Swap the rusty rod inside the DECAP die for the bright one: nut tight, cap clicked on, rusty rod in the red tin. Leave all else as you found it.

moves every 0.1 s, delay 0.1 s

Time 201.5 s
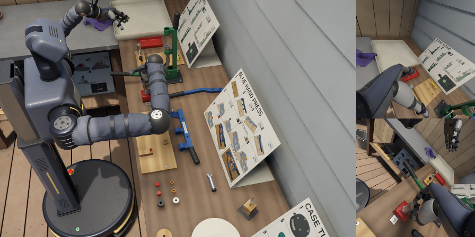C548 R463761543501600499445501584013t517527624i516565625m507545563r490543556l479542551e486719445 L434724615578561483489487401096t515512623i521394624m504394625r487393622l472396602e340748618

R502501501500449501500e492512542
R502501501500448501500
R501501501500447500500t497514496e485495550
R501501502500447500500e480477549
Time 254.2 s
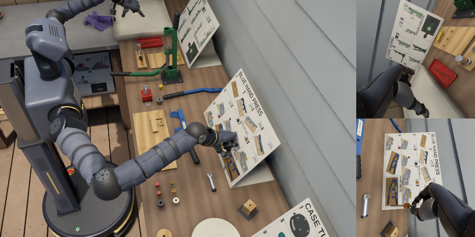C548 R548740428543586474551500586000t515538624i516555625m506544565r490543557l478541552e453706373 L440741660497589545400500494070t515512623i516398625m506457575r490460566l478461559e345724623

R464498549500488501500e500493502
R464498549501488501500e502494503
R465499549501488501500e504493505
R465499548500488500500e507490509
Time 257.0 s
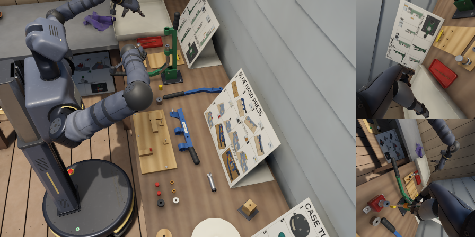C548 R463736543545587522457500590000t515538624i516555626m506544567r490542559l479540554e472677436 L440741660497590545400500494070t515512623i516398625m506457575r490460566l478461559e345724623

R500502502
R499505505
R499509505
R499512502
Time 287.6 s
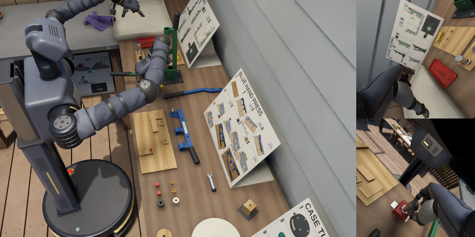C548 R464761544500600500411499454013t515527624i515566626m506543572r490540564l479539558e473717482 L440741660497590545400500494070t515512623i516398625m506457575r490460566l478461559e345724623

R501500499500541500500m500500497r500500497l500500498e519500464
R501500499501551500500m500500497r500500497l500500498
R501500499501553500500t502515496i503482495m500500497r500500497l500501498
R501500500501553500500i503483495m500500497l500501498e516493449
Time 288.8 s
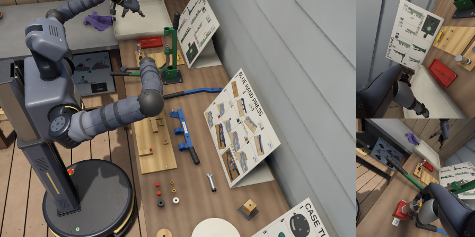C548 R464761544500600500487500599014t515526624i516565625m507545563r490542556l478542551e480693444 L440741660497590545400500494070t515512623i516398625m506457575r490460566l478461559e344724623

R499500499500531500500e476463516
R499500499500534500500e490489513
R500500499500539500500t503514496i502484495e498502515
R500500500500543500500t503511497i502486496
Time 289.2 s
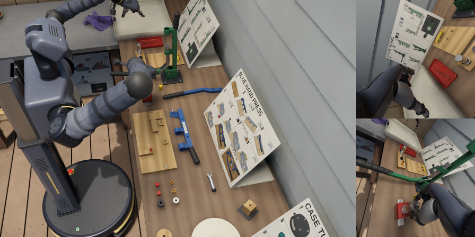C548 R464761543500600500541500591013t514527624i515566626m507545563r490543556l478542551e472678449 L440741660497590544400500494070t515512623i516398625m506457575r490460566l478461559e344724623

R500500500500547499500t503509498i502489497
R499499501500551499500t501508498i501490497
R499500501500553500500t501511497i501489497e494513540
R500500501500553500500t502513497i502487497e508537538
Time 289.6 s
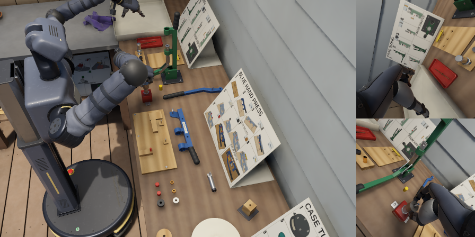C548 R464761543500600501591499541014t514526624i515565625m507545563r490543556l478542551e466676463 L440740660498589545400500494070t515512623i516398625m506457575r490460566l478461559e345724623

R500500500500552501500t503514497i502486496e512551536
R499500500499547501500t503511498i502490497e509552532
R499500500499528500500t501503499i500498499e504534520
R499501500499504500500t500499500i500501500e505517503
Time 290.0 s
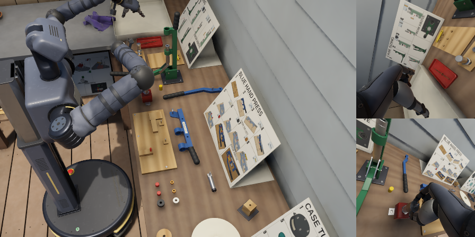C548 R464761543500600500596500472014t513526624i515565625m507545563r490543556l478542551e470694477 L440741660497589545400500494070t515512623i516398625m506457575r490460566l478461559e345724623

R500501500500477500500t501498500i500502500e513512485
R500500500500457501500t501496500i500503500
R500500499500449501500t500495500i500505500m500500501
R500500499500447500500t501496500i500505500m500499505r500499502l500500503 L500500499
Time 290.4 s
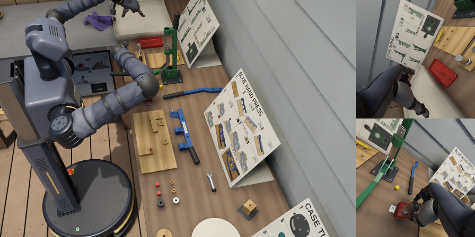C548 R464762544500600500599500513019t514523624i515569625m507545563r490543556l478542551e475699472 L440740660498590545400500494070t515512623i516398625m506457575r490460566l478461559e344724623

R499500499500447500500t501499500i500503500m500498507r500498506l500499504e517508453
R499500499500448500500m500499507r500499504l501498506
R500500499501450501500m499500506r500497504e511513458
R501500500501452501500r500498504l500500502
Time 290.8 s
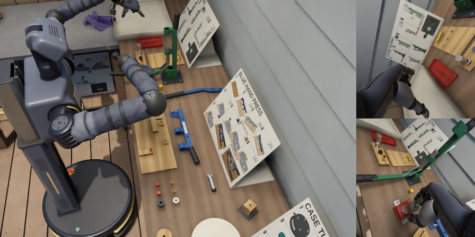C548 R464762543501600499569500573022t514521624i515573626m507543570r490541561l478540555e482703453 L440741660497590544400500494070t515512623i516398625m506457575r490460566l478461559e344724623

R501500500501455501500m500500502l500500502
R501500500501458501500m500500501
R501500500500460501500r500501501
R500500500500460501500m500501501r500501501
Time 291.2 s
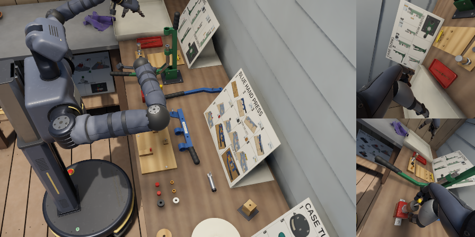C548 R464762543500600500508500600022t514521624i515573626m506543573r490539564l478540559e485709442 L440740660497590545400500494070t515512623i516398625m506457575r490460566l478461559e344724623

R500500500501460500500r500501501l500499501e502520507
R500500500501457500500
R500500500500453500500
R500500501500450500500e495517538 Le500501500
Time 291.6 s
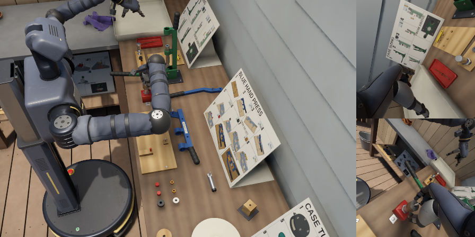C548 R464762543500600500442500581023t514521624i515573626m506544574r490540566l478539560e486718446 L440740660497589545400500494070t515512623i516398625m506457575r490460566l478461559e344723623

R500500501500448500500l501500500
R500500500500447500500
R500500500499447499500i500498500e483491550 Le500500501
R500500500499448499500t501504500i500494500e479474549
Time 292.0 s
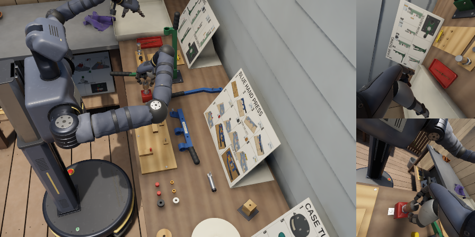C548 R464762544499600501401499517023t514521624i515573626m506544574r490540566l479539560e482724463 L440741660497589545400500494070t515512623i516398625m506457575r490460566l478461559e344724623

R500500500500448499500e476475546
R500499500500461499500t500504501i500494500
R500499499499482499500t500503501
Rt500501500i500498500
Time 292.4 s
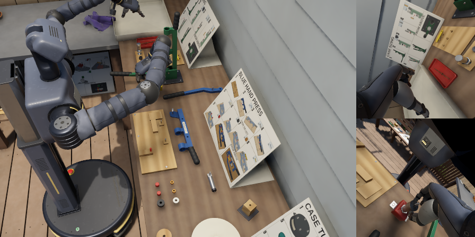C548 R463761544499600501411499455016t515525625i515567626m506544574r490540566l479539560e474717481 L440741660498590544400500494070t515512623i516398625m506457575r490460566l478461559e345724623

Rt501506498i501492498m500500499r500500499l500500499
Rt501511497i502486496m500500497r500500497l500500497
Rt501512497l501500497
R501500500500505499500t501515496i502483495m500500497r500500497
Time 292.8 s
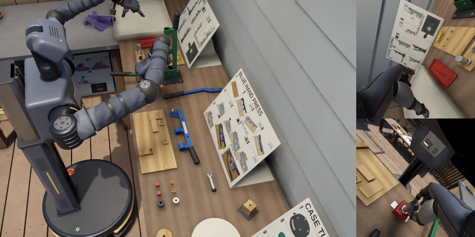C548 R464761543499600500411500454014t515526624i515566625m506544572r490540564l479539558e473717482 L440740660498589545400500494070t515512623i516398625m506457575r490460566l478461559e345724623

R501500500500524499500m500500497r500500497l501501497
R501500500500543500500t501516496i503482495m500500497e520502463
R502500499501551500500m500500497r500500497l500500498
R501500499501553500500m500500497r500500497l500500498e520496447
